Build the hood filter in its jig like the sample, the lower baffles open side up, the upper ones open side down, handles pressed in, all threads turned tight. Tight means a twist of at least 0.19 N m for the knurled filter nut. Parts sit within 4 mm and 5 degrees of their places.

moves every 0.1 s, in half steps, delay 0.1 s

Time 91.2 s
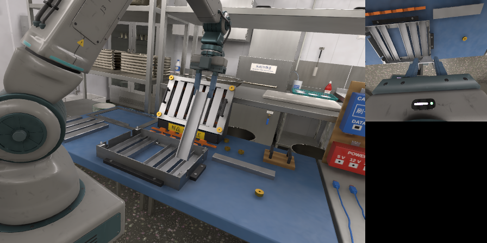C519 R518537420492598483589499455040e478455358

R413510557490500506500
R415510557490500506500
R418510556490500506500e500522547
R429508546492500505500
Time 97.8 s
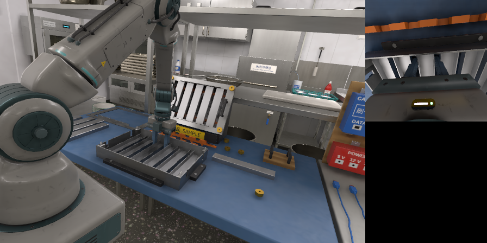C519 R487601445499600501589501455044e482475389

R501422498500498500500
R503408502499494502500
R513418517500476500500
R523440528498456499482
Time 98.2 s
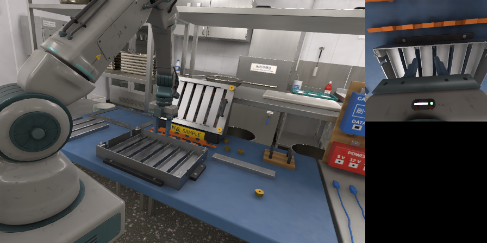C519 R487584446499600501591501459044e479467381

R530464536498444499500
R530480539500440500500
R532486540500440500500
R532488540501440498500
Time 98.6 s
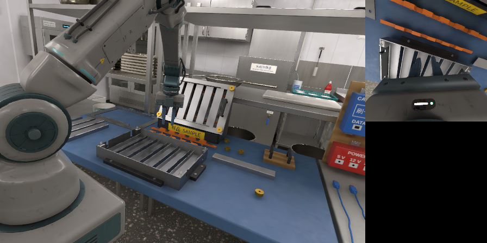C519 R493577453499600500600501500026e484469380

R529488541501440498500
R530486539501440498500e531536514
R532486540500440500500e531538514
R532486540500440500500e525540517
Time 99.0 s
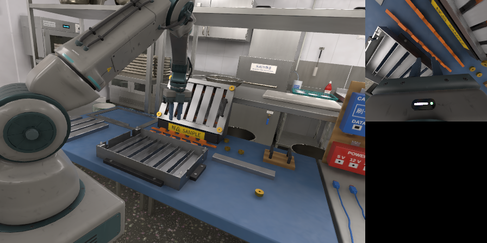C519 R500574462499600500590501544026e490476383

R530486539501442498500e519538518
R529488538501444498500e517538519
R527488532501450498500
R521490527501458498500
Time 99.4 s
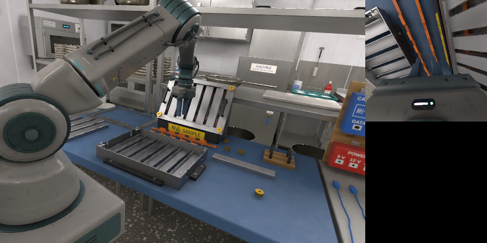C519 R507571471499600500563501578026e495485387

R512492519501470498500
R507496511500482500500
R504500505498492499500
R503500502
